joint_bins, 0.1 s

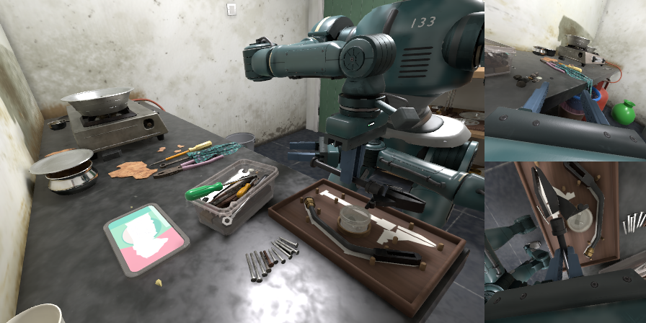R joints 89 -1 -87 84 -92 94 0, 407 92 83, 1 -2 -100, 100 -8 1, 11. L joints 31 21 -94 117 123 44 85, 307 -143 31, 61 -79 0, -79 -61 1, 62. Torso joints 227. Base. Camera 803 306 330, -52 -74 -44, -79 61 -9

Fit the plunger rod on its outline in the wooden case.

127 124 126 124 126 126 127 0 128 128 128 128 128 128 128 143 128 128 128 128
